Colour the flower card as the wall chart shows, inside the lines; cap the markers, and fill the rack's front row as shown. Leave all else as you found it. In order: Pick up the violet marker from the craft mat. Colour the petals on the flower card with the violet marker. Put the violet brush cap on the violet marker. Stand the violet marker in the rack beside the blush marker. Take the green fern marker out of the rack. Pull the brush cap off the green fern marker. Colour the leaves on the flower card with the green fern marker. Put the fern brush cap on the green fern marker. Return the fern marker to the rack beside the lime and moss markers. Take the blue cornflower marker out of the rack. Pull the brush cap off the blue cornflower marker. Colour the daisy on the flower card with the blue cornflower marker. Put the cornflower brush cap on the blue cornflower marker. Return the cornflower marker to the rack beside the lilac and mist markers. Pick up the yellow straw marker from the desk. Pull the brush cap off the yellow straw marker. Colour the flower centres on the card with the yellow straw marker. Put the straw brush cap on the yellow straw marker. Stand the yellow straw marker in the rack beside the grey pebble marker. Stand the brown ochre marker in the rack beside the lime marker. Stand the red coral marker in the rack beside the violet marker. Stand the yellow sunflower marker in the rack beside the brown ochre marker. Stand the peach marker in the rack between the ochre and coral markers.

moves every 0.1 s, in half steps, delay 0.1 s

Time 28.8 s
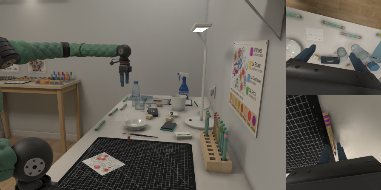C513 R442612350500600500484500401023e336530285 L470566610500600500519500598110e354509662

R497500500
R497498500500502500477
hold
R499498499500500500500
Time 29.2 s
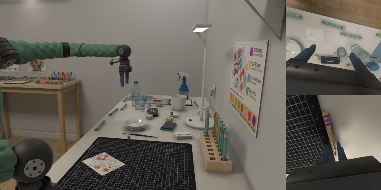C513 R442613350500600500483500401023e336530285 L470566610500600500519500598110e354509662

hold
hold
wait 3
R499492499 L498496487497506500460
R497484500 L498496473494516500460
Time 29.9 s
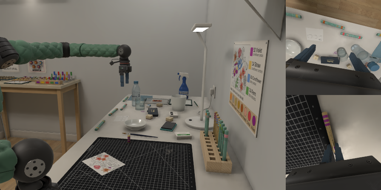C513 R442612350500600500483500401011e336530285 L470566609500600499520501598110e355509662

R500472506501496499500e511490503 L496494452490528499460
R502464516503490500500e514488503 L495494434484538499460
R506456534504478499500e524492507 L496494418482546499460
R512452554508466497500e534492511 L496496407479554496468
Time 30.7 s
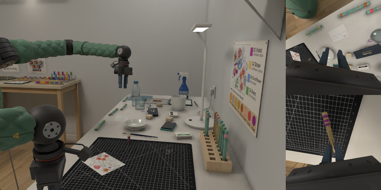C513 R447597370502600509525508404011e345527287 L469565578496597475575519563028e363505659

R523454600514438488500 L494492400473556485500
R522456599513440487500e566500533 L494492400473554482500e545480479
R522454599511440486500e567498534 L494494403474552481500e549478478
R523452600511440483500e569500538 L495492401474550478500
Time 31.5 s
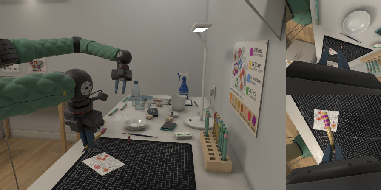C513 R458578413505596529592507462011e370527301 L468564535491583445599501485028e380500652

R514466575505468489500 L494492403471546467500e556500468
R509474556503480491500 L495494404471544467500e556512468
R506478539 L495490401471542464500e557510464
R502490521501498499500 L494492405470538462500e556516462
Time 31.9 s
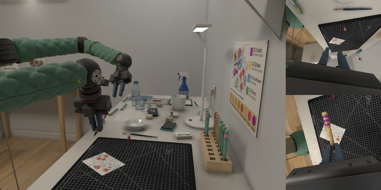C513 R461572428506594533599500483011e381526309 L468563514488572432585472456028e390500646

R497494509 L494490403470538460500
R499492501 L494488403470536460500
L494494403470534460500e560540455
L497492402468532455500e559544454
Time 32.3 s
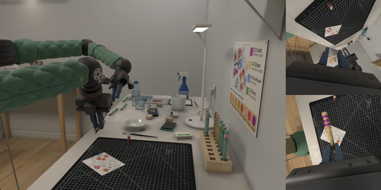C513 R461571431506594534599500484011e383526311 L467562491486557419553435445028e403506637

Re506504506 L497492405469530454500e554550455
L494492405469528454500e554560450
L494492408471524455500e549562452
L493494410471522458500
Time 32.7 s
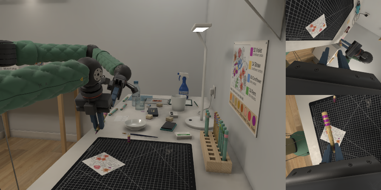C513 R461571431506594534599500484011e383526311 L466561471485543411516412455028e413516629

L493498421478516465500e539580451
L493500438484510476500e528584457
L494500458491506486500e519566466
L494502475e515542473
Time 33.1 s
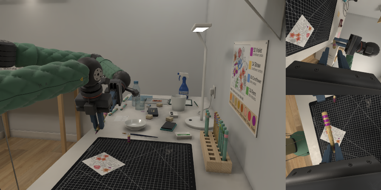C513 R461571431506594534599500484011e383526311 L466561458484535408495406465028e418528622

Le510520484
L497498497
hold
L499498499
hold
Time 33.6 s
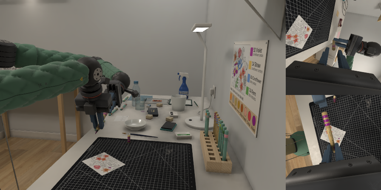C513 R461571430506594534599500483011e383526311 L465562456484535408494406466028e419532620

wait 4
R496496499 L496494499
hold
hold
hold
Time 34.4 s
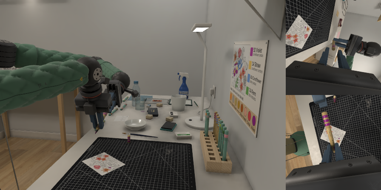C513 R461571431506594534599500484011e383526310 L465561456484535408494406466028e419532620

L496498493
L494500486e510526481
L494506475e512538476
L492510465e519530469
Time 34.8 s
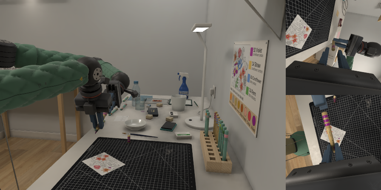C513 R461571430506594534599500483011e383526310 L465562453484535408494406466028e420535618

L489512451e529520458
L489516445e532516456
L488518444e532516453
L489516448e529514456
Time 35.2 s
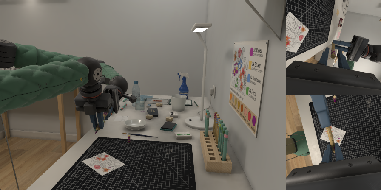C513 R461571430506594534599500484011e383526310 L463566442484535408494406466028e425538610

L491512458e525514460
L491510469e518514470
L494502480e512510479
L496498490e508510483
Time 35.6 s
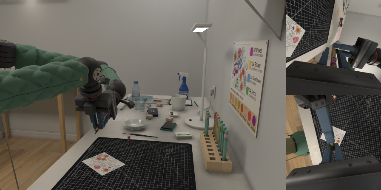C513 R461571430506594534599500484011e383526310 L462569435484535408494406466028e428538606

L497498497e504510490
Le503510491
hold
L497498500500500500472
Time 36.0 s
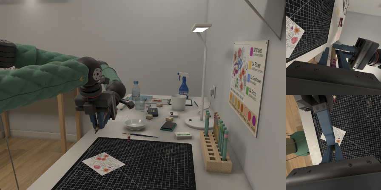C513 R461571430506594534599500484011e383526310 L462569435484535408494406466028e429538604

hold
hold
hold
hold
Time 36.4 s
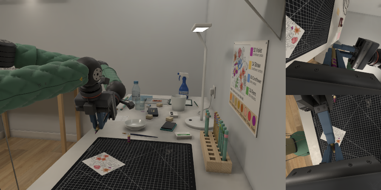C513 R461571430506594534599500484011e383526310 L462569435484535407494406466012e429538604

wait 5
R499498499500500500523
hold
hold
R497496500
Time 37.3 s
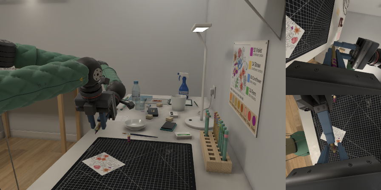C513 R461571430506594534599500484034e383526310 L462569435484535408494406466012e429538604

hold
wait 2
R497490497
R496484490
R494478475 L499494504
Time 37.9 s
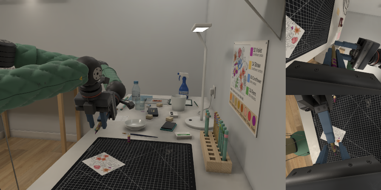C513 R461570430506594534599500484034e383526310 L462569435484535408494406466012e429538604

R494478463501502499500 L499490513
R494488466500508497500 L493486530
R498500479501514496494 L487480545e478500532
R506514514501524493500 L477474564e466494550
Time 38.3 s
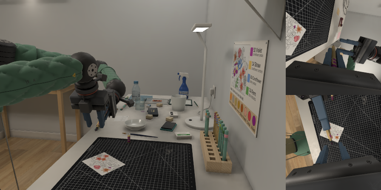C513 R460567423508594534598499479034e378524306 L461567439485535408494406466012e427538607

R515528548503534491500 L463470576e454490562
R524538579504542490500 L449470584e443490570
R527540599505548486500 L439468589e433486578
R529538606507548484500 L436466589e429486573
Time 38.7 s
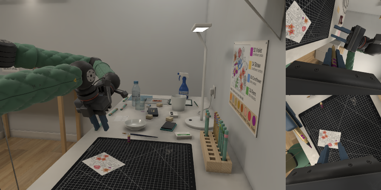C513 R465574435523592532589493454028e382528310 L452561456485535407494406466012e416534622

R529540608512548484500 L434464589e422482575
R529540606515546484500 L432466587e416478575
R529540603515546484500 L434468586e412478571
R529540603517546483500 L434466589e405476567
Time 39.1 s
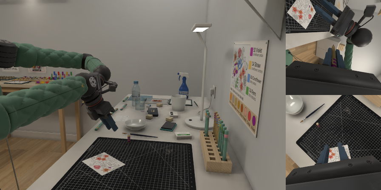C513 R471584458544585528566490425028e395538325 L438554476485535407494406466012e399528639

R527540601518544481500 L435468585e406470560
R527542599520542483500 L441468576
R527540584518536484500 L452474562
R524538565515528487500 L465482544
